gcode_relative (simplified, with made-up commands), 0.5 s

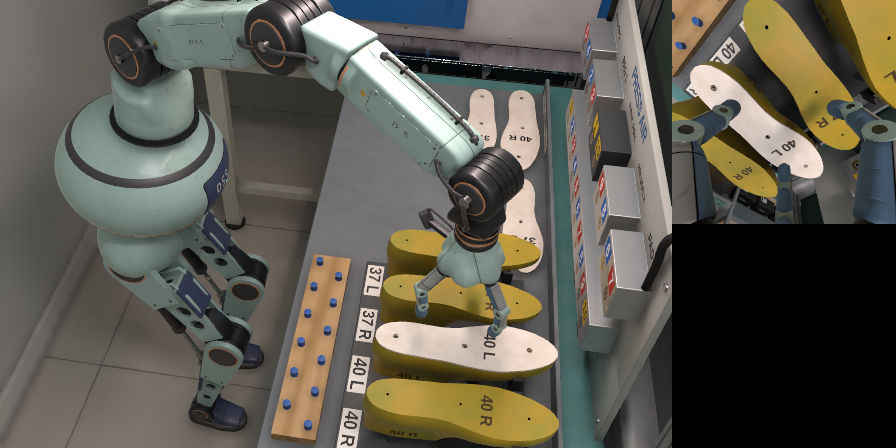R 558 -349 195, 0 0 -100, 94 35 0, 108, tips 0 -62 147, 53 31 146, -53 31 147. Base. Camera 484 -1076 1137, -11 67 -74, 99 17 0

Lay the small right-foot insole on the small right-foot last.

G91 G1 X0.7 Y114.9 Z-2.8 A0.2 B-0.1 C-16.3 S108.0
